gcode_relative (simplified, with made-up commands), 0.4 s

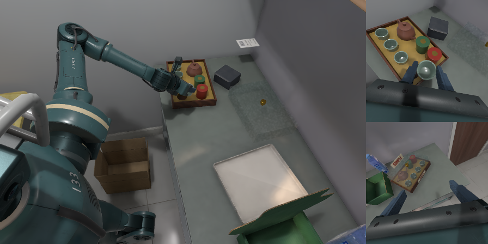R 455 -351 934, 77 2 -63, 3 -100 1, 110. L 322 622 775, 46 57 -68, 78 -63 0, 45. Base. Camera 333 -112 1479, -2 61 -79, 100 7 2

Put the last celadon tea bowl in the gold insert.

T2 G91 G1 X-23.1 Y22.0 Z-19.6 A-0.1 B-0.2 C3.8 S40.6
